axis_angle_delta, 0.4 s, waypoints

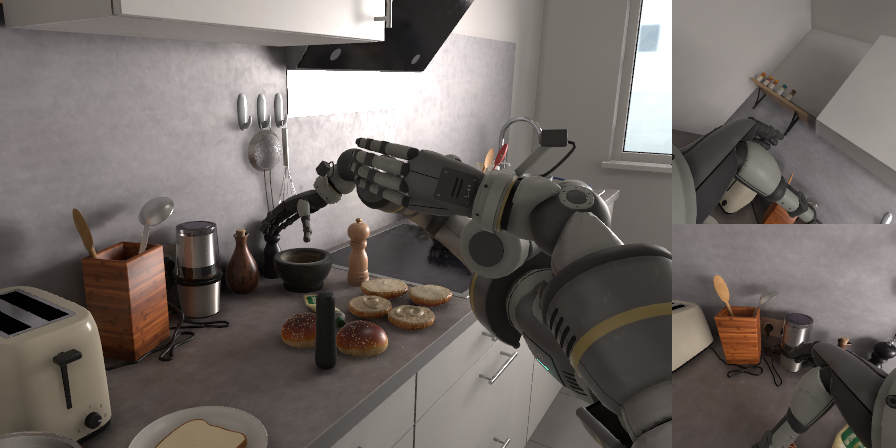R 644 -396 1135, 42 39 -82, 67 -74 -1, 81, tips 12 -21 97, 18 100 98, 3 101 99, -11 101 96, -23 95 80. L 540 84 1356, 27 -96 4, -92 -27 -28, 81, tips 13 10 103, 18 -89 104, 3 -90 105, -11 -90 102, -24 -88 86. Camera 714 713 1443, -15 -96 -25, -99 16 0

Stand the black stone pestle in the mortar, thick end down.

right position: -8.0 11.5 -4.2; rotation: -0.05 0.03 1.00 24.2; thumb: 0.0 0.0 0.0; index: 0.0 -0.1 0.0; middle: 0.0 0.0 0.0; ring: 0.0 0.0 0.0; little: -0.1 0.3 -0.3
left position: 0.0 0.0 0.0
